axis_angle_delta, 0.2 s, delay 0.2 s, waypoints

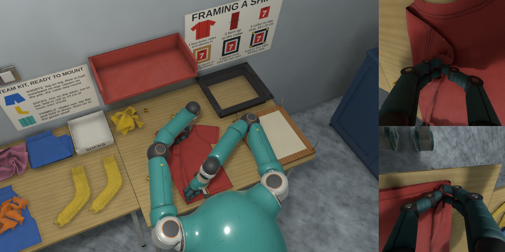R 283 56 30, -1 39 -92, -2 92 39, 0, tips 0 -7 143, 12 8 145, -12 8 145. L 590 -5 28, -1 37 -93, -1 -93 -37, 0, tips 0 7 143, 12 -8 145, -12 -8 145. Base. Camera -312 346 1491, 53 -25 -81, -41 -91 1

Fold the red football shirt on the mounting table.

right position: 0.0 -0.1 0.0; rotation: -1.00 -0.03 0.00 1.1; gripper: 2.1; thumb: 0.0 -1.2 0.3; index: 0.0 1.0 0.2; middle: 0.0 0.9 0.2
left position: 0.0 -0.1 0.1; rotation: -0.78 0.23 0.58 0.9; gripper: 2.2; thumb: 0.0 1.2 0.3; index: 0.0 -0.9 0.2; middle: 0.0 -1.0 0.2
base: 0.0 0.0 0.0
